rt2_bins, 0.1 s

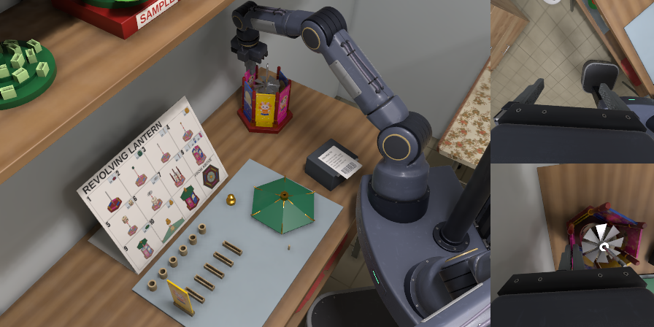R 368 -707 174, -9 -10 -99, -73 68 0, 3. L 373 427 374, 0 0 -100, 0 -100 0, 110. Base. Camera 603 616 1257, -11 -64 -76, -99 15 1

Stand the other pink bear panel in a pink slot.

0 128 128 127 128 128 128 255 128 128 128 128 128 128 0 128 128 128
